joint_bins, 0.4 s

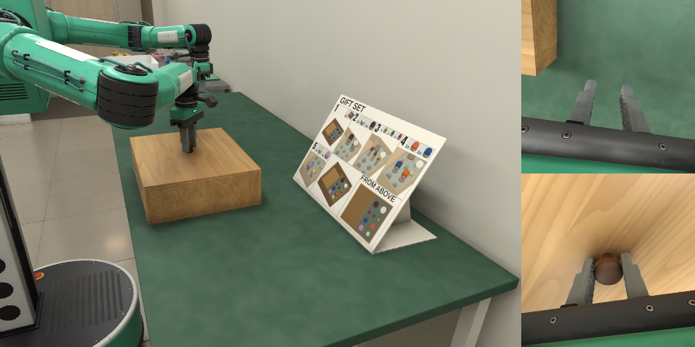R joints 74 54 -86 119 -103 87 -73, 488 -236 131, 0 -1 -100, -67 -74 1, 31. L joints 80 25 -79 93 -99 97 66, 603 74 200, 0 0 -100, 0 100 0, 30. Torso joints 674. Base. Camera 277 -1309 544, 34 84 -42, 93 -37 1

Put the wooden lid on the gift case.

129 128 129 128 129 129 128 140 128 128 128 128 128 128 128 69 128 128 128 128
